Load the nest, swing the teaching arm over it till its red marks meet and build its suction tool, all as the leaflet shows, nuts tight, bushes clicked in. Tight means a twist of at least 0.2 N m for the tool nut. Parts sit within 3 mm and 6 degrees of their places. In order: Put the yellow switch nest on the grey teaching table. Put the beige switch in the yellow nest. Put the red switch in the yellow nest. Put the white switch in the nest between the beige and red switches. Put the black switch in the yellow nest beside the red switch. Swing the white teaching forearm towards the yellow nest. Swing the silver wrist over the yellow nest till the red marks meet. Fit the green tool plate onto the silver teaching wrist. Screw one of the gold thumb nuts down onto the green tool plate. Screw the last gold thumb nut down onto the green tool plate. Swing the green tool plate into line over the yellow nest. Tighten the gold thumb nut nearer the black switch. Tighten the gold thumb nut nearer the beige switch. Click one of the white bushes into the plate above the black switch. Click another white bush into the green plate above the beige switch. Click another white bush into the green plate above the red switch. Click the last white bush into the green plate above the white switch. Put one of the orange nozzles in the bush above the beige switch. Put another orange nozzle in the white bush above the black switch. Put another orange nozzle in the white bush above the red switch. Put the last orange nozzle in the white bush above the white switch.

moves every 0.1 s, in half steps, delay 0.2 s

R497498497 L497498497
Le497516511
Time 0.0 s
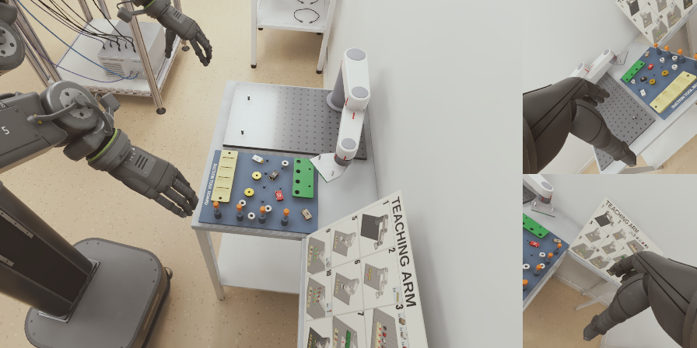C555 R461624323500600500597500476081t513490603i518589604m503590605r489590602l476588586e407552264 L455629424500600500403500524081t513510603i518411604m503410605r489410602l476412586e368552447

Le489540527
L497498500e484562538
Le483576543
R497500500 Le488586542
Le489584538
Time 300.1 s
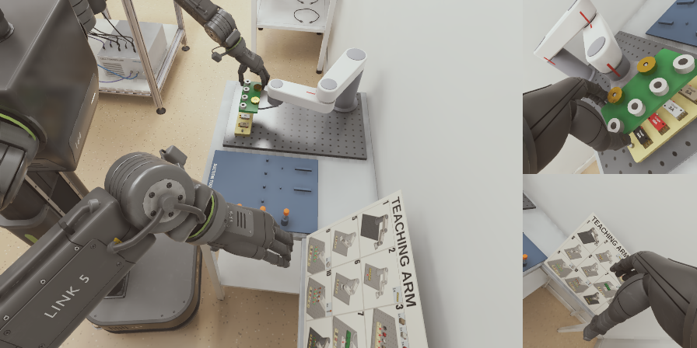C555 R497616297500600500600500505081t513490603i518589604m503590605r489590602l476588586e422585241 L495678460500600500402500519052t516491605i519426606m505427605r491465547l482465543e412599495

Lt497481498i500509500m500510499
Lt501500500i500499500m500500501r500501500
Lt500501500m500499500
L496498498t500501500i500498500m500498500
Lt500501499i500498500m500498499
Lt500502499i500497500m500497499
Lt499510500i501490500m501492500r500500502l500501501
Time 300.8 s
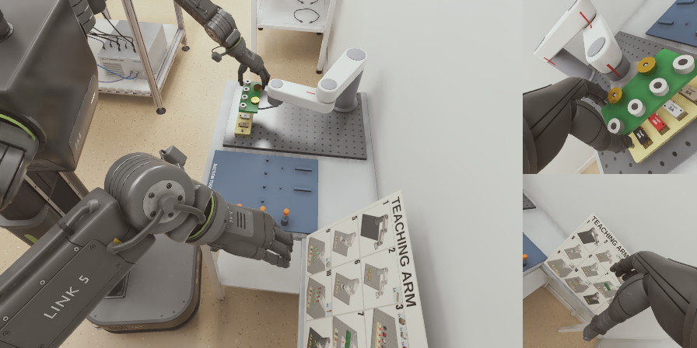C555 R497616297500600500600500506081t513490603i518589604m503590605r489590602l476588586e422585241 L495678460500600500402500519057t516494605i518424606m504425606r491465547l482465543e412599495

Lt498511500i502487498m501491500r500501505l501502503
Lt497507500i502488497m501495500r500500504l501503504
Lm501500500r500500503l500501504
Li500498499m500502500r500500502l500500503
Lt499499500l500500502
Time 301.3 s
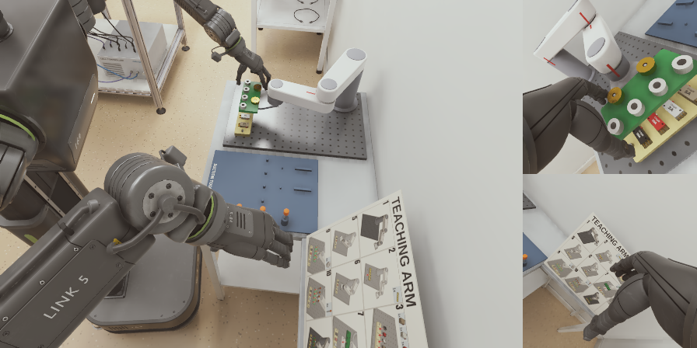C555 R497616297500600500600500506081t513490603i518589604m503590605r489590602l476588586e422585241 L495678460500600500402500519077t514504604i520413605m505416605r491466551l482467546e412599495

Li500499500r500500502
Ll500500501
Li501498499r500500502
hold
L499496499
L497480497500502500500
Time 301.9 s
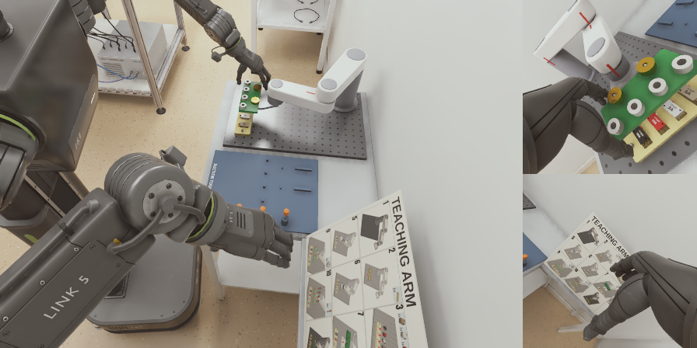C555 R497616297500600500600500506081t513490603i518589604m503590605r489590602l476588586e422585241 L495678460500600500402500519075t513503604i520412605m505418605r492466554l482467549e412599495

L496464498
L494452494i500502501
L490448487499504499500t500496500i500507501m500503500
L480460458500510500500t500490500i500513501m500509500
L465476426500516500500t500487500i500513500m500512500
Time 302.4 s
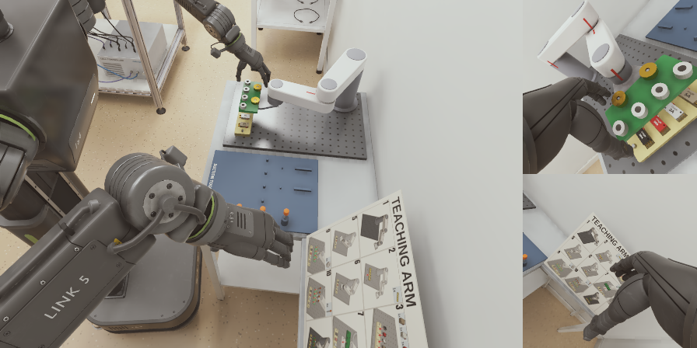C555 R497616297500600500600500506081t513490603i518589604m503590605r489590602l476588586e422585241 L495674460500600500402500520075t513503604i520412604m505418605r492466555l482467550e410599495

L452494391500522500500t500487500i500511500m500512500
L442506370500528500500t500487500i500512500m500512500
L434514358500530500500t500488500i500512500m500512500
L433516354500532500500t500496500i500512500m500505500e560504487
L430516351497532500500t500497500i500505500m500505500
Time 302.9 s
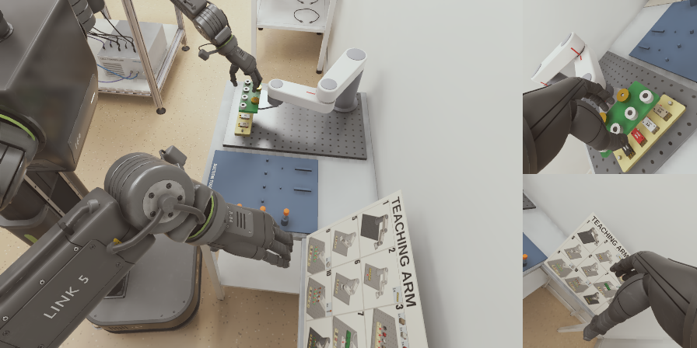C555 R497616297500600500600500505081t513490603i518589604m503590605r489590602l476588586e422585241 L488669445500600500405500531043t513487604i520430605m505433605r492466555l482467550e410599495

L433516351497532500500t500501500i499500500m500501500
L441516349497532500500t501490498i499504499m500506498r500500499l501500500
L453516346499534501500t500499500i500503500m500502500r500500501e624526442
L471516342499534501500t500492498i500505499m500505499r500500499e639532417
L485518340500534500500t501481494i499510498m500510497r500500498l500500498e642534400
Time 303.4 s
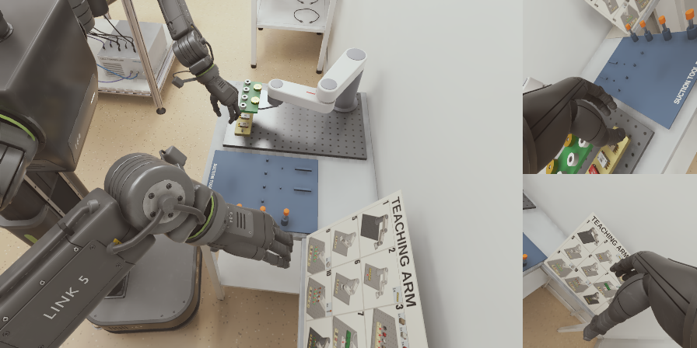C555 R497616297500600500600500505081t513490603i518589604m503590605r489590602l476588586e422585241 L475673415500600501414500551027t513480604i520440605m505442605r492466555l482467550e425601491

L495518339499532499500t500502500i500499500m500499500r500500501l500500501e637530383
L498516339499532499500t500508502r500500501l500500501
L500516340497532500500m500493502
L501514347497532500500
L502514366499528499500
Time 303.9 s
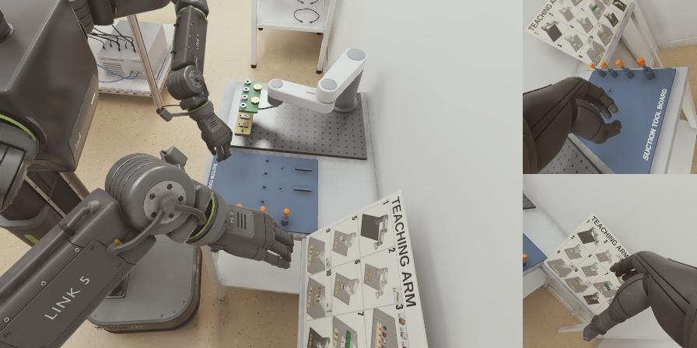C555 R497616297500600500600500505081t513490603i518589604m503590605r489590602l476588586e422585241 L472677383500600501428499569016t513473603i520444605m505445604r492466555l482467550e453607471

R497498503 L501510388499524499500e551512397
L501508419499516499500e534504423
L501504446499512499500e521500447
L501502472
hold
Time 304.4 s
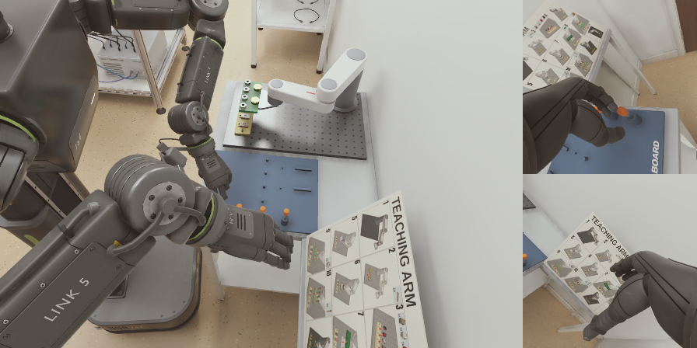C555 R497616297500600500600500505081t513490603i518589604m503590605r489590602l476588586e422585241 L473680357500600501442499581025t513479604i520442605m505442605r492466555l482467550e467611448

hold
L500498500
hold
L499498501
L500506503
L501518504500502500500
L504526504
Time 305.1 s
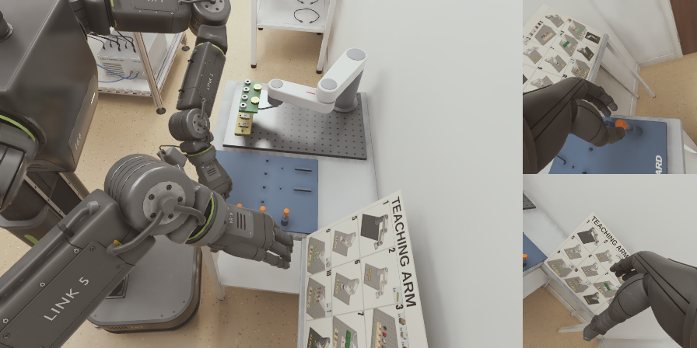C555 R497616297500600500600500506081t513490603i518589604m503590605r489590602l476588586e422585241 L473680353501600500444500583025t513479604i520442605m505442605r492466555l482467550e468611444

L503530503t500499500
L500524503t500495500i500504500m500504500
L499514501500498500500
L497506503500496500500t500495500i500504500m500504500
Lt500496500i500504500m500504500
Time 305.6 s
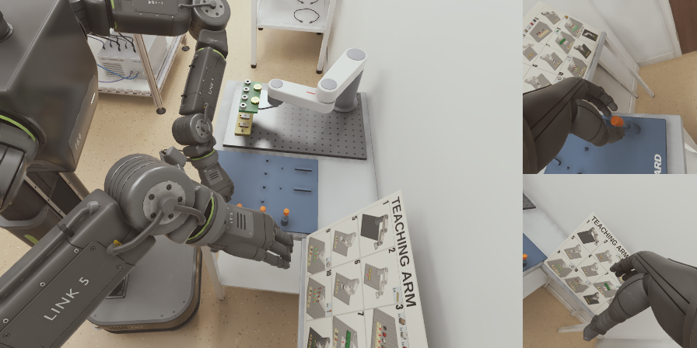C555 R497616297500600500600500506081t513490603i518589604m503590605r489590602l476588586e422585241 L474685353500600500445500584023t513478604i520443605m505443605r492466555l482467550e467614444

Lt500496500i500504500m500504500
Lt500496500i500504500m500505500
Lt499496500i500504500m500505500
Lt500499500i499500500m500500499
L499494501t500494498i500501499m500501499r500500499l500500499
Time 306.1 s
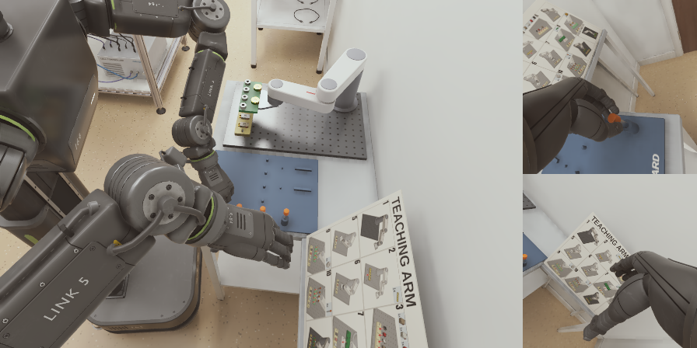C555 R497616297500600500600500505081t513490603i518589604m503590605r489590602l476588586e422585241 L474685354500600500444500583010t513472605i520449605m505450605r492466555l482467550e467615444

L499480501t501490496i499503498m500503498r500500497l500500498
R499498501 L499464501497500500500t501488496i499505498m500505498
L499452501t501490497l501500498
L498448507i499506499m499506498r500500498l501499498
L501456521500498500500r500500498e500464520
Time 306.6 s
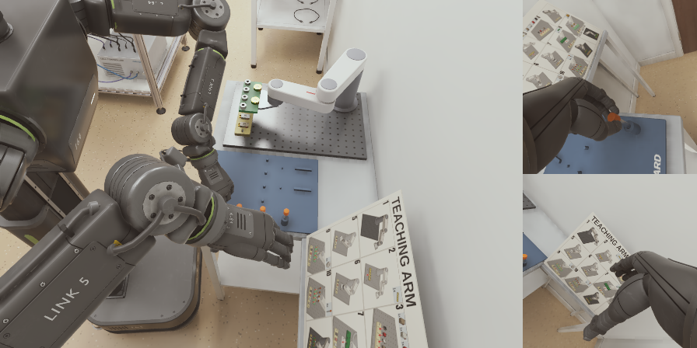C555 R497616297500600500600500506081t513490603i518589604m503590605r489590602l476588586e422585241 L474683353500600500444500583007t513469604i520449605m505450605r492466553l482467548e467614444

L505466540500496500500r500500498l500500498e492466535
L510470568500492500500t500492497i500505498m500504498r500500498l500500498e479466559
L516468592500488500500t500494498i500503499m500503499r500500498e466462580
L520464619500486500500r500500498l500500498e447452606
L522458636500484500500t500492497i499503499m500504498r500499498l500499498
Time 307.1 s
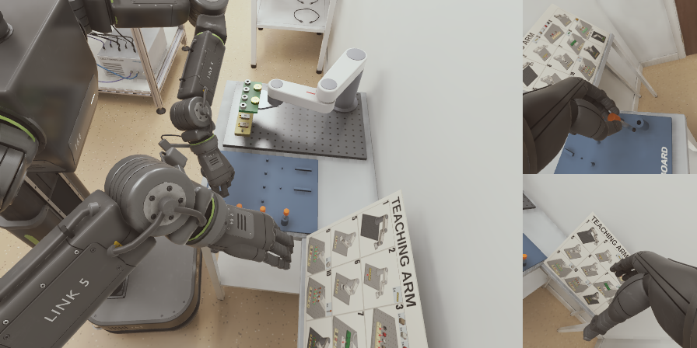C555 R497616297500600500600500506081t513490603i518589604m503590605r489590602l476588586e422585241 L475675359500600499442501581006t513470604i520450605m505451605r492466550l482466546e466607450

L523454646500482500500t501491497i499504499
L525452651501480501500t501490496i499505498m500505497
L526452652501480501500t501490497r500499499
L525452653501482501500i499506498m500506498e380450595
L526452652500482500500e376460582
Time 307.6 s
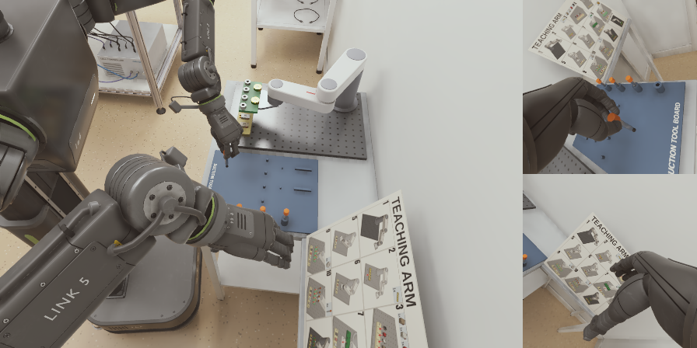C555 R497616297500600500600500506081t513490603i518589604m503590605r489590602l476588586e422585241 L480667385501600499433501574006t513470604i520450605m505451605r492465548l482465543e452598473

L526452652500482500500e375472569
L526452649500480500500e378486558
L525458642500482500500e390502544
L520476622500484500500e413520530
L516496598500488500500
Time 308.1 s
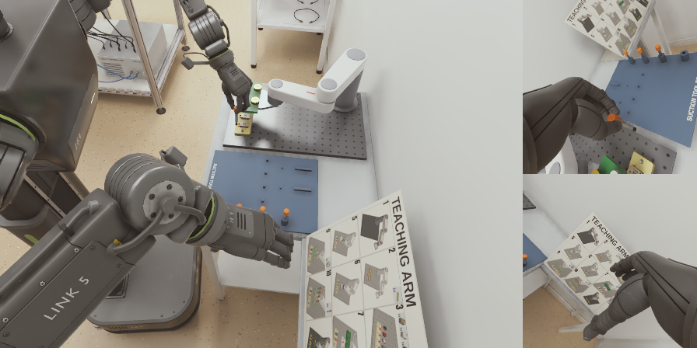C555 R497616297500600500600500506081t513490603i518589604m503590605r489590602l476588586e422585241 L485658412501600499425501566006t513470604i520451605m505451605r492465547l482465543e427591490

L508514564501492501500
L505522534
L500518514t500490497i499504499m500504498r499499499
Lt500493498i499503499m500503498
Lr500499500
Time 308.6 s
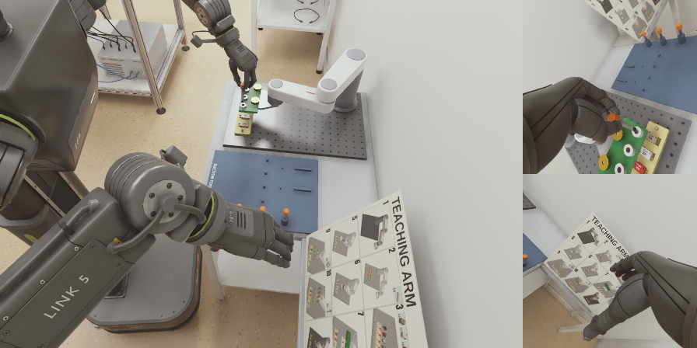C555 R497615297500600500600500506081t513490603i518589604m503590605r489590602l476588586e422585241 L488656433500600499419501559006t513470604i520451605m505451605r492465547l482465543e414594494

hold
hold
L499500499
L499504496
L499506493
L499510493
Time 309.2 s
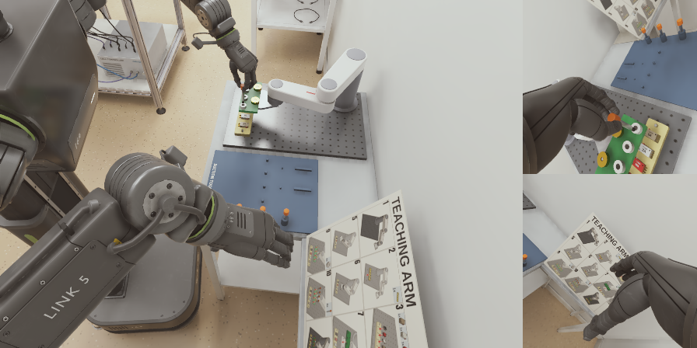C555 R497616297500600500600500506081t513490603i518589604m503590605r489590602l476588586e422585241 L489658434500600499419500559007t513470604i520451605m505451605r492464547l482465543e414594494

L499512496
L499512499
hold
L497504500
hold
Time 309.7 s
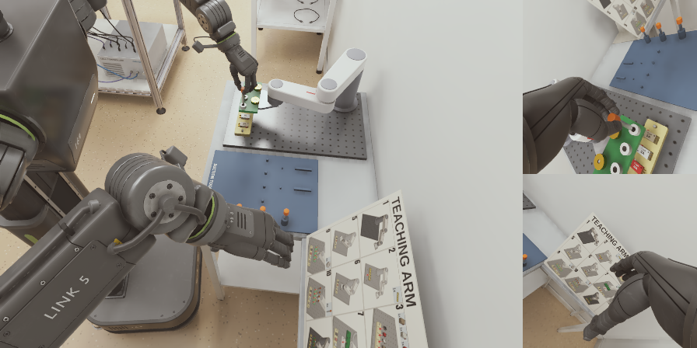C555 R497616297500600500600500506081t513490603i518589604m503590605r489590602l476588586e422585241 L489660433500600500419500559007t513470604i520451605m505451605r492464547l482465543e416595494

hold
hold
L499510501
L497524503
L496540504
L496550504
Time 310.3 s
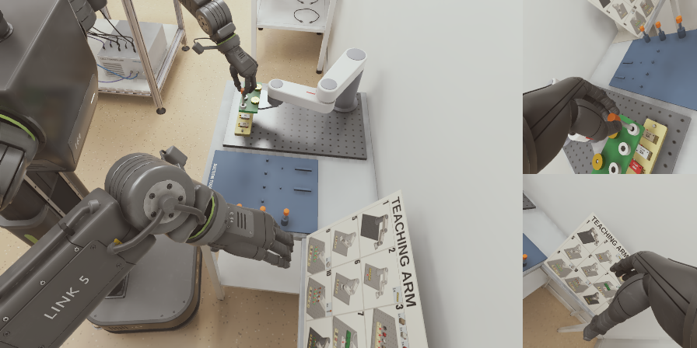C555 R497616297500600500600500506081t513490603i518589604m503590605r489590602l476588586e422585241 L489661433500600499419500559007t513470604i520451605m505451605r492464547l482465543e416595494

L497552503
L499546501
L497534500
L497520500t499495498m500503499
L497510500500498500500t500498500i500501500m500501500
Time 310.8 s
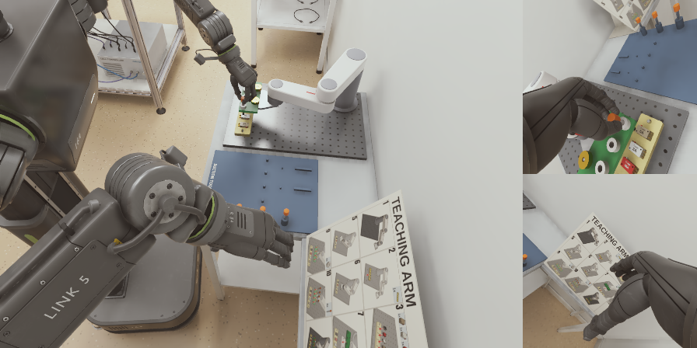C555 R497616297500600500600500506081t513490603i518589604m503590605r489590602l476588586e422585241 L489670434500600499419500559007t513470604i520451605m505451605r492464547l482465543e418597493

L499504501500496500500t500501500i500499500m500499500
L499500501i500498500m500499500
Lt500502500i500498500m500497500
Lt500502500i500497500m500497500
Lt500506500i500495500m500494500r500501501l500500501
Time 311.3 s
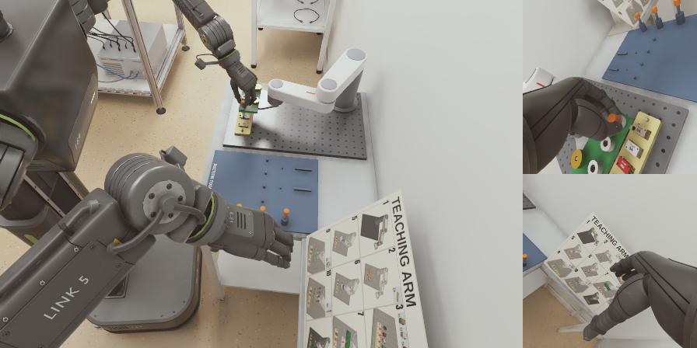C555 R497616297500600500600500506081t513490603i518589604m503590605r489590602l476588586e422585241 L488673434500600499418500558009t513472605i520449605m505450605r492464547l482465543e419598493

Lt500505500r500500503l501502502
Lr500502505l500501504
L497496500r500501503l500501503
L497480500501500499500t500502500i500498500m501498501r500502503
L497462497r500501503l500500501
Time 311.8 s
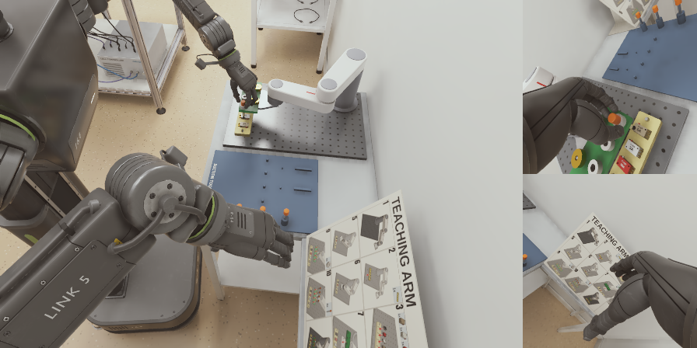C555 R497616297500600500600500506081t513490603i518589604m503590605r489590602l476588586e422585241 L489673434500600499418500557021t513477605i520444605m505444605r492465550l482467545e419598493

L500464483501498499500i500499500l500500501
L505478465l500500501
L511496437500496500500r500500502l500500501
L515508414500496500500l501500502
L520516387500494500500
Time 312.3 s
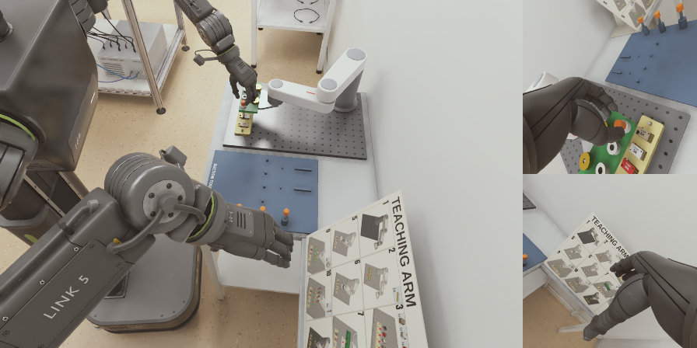C555 R497615297500600500600500505081t513490603i518589604m503590605r489590602l476588586e422585241 L489668432501600500418500557024t513479605i520442605m506442606r492466554l482467548e419597493

L523520368499492499500
L525520355499492499500
L525520349499492499500
L525520346499492499500e619540395
L525520346499490499500e610540384
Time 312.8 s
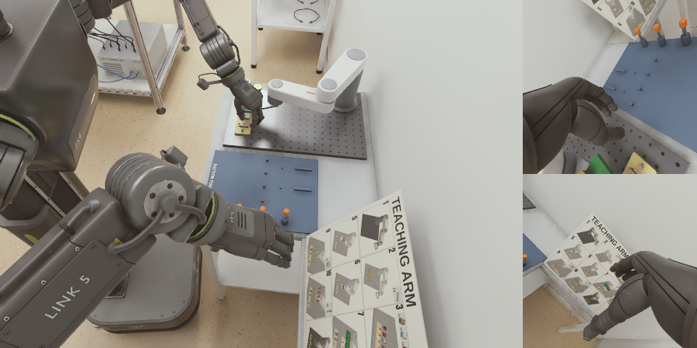C555 R497616297500600500600500505081t513490603i518589604m503590605r489590602l476588586e422585241 L493671413500600501416499554024t513479605i520442605m506442606r492466556l482467549e438601484

L525520346e599540375
L525520346500492497500e587542368
L523520351500492497500e574538363
L522518355499492499500e560536363
L520516370499492499500e544532375
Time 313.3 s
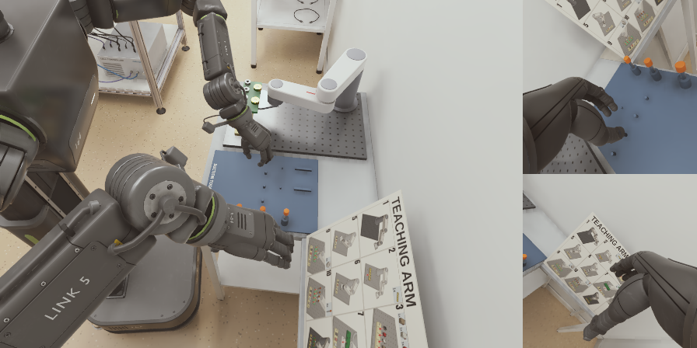C555 R497616297500600500600500505081t513490603i518589604m503590605r489590602l476588586e422585241 L499676380500600501412499548024t513479605i520442605m506442606r492466556l482467550e460609461

L517514390499494499500e529528392
L512510420e517520420
L508506445499496499500e511512439
L504504469
hold
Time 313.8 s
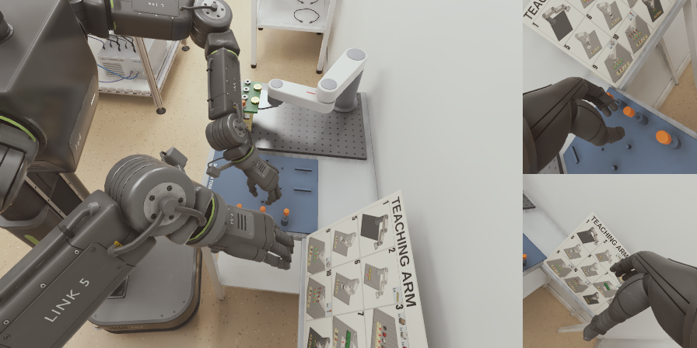C555 R497616297500600500600500505081t513490603i518589604m503590605r489590602l476588586e422585241 L503679354500600501410499544024t513479605i520442605m506442606r492466556l482467550e469614437

hold
hold
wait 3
R497498503 L498498504
hold
hold
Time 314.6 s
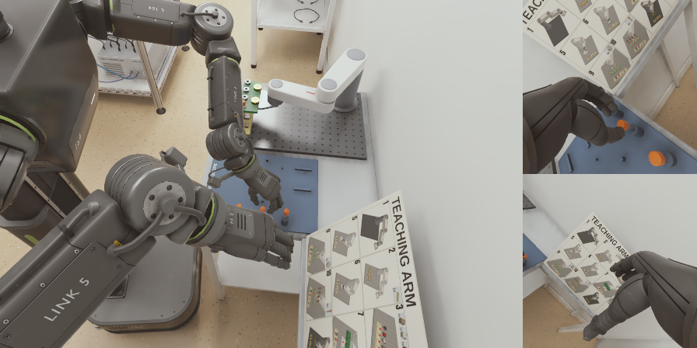C555 R497616297500600500600500506081t513490603i518589604m503590605r489590602l476588586e422585241 L504680350500600500410500543024t513479605i520442605m506442606r492466556l482467550e470615433

hold
R497498503 L497512503500502500500
L496522504500506500500
L496530504
L497530503t500497500i500503500m500504500
R497498503 L499522501499498499500t500495500i500505500m500506500
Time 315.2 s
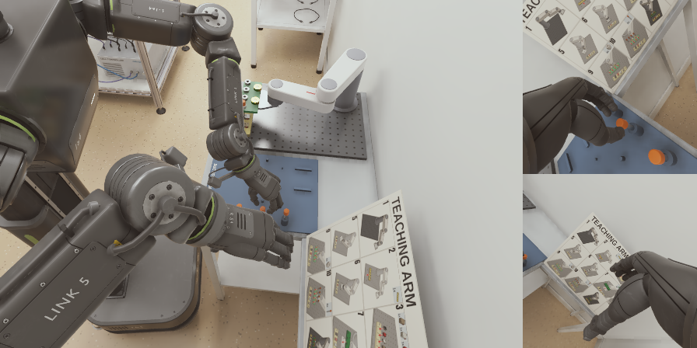C555 R497616297500600500600500505081t513490603i518589604m503590605r489590602l476588586e422585241 L504681350500600500410500543024t513479605i520442605m506442606r492466556l482467550e470616433

Lt500495500i500505500m500506500
L499502501499496499500t500495500i500505500m500506500
Lt500495500i500505500m500506500
Lt500495500i500505500
Lt500498500i500503500m500502499
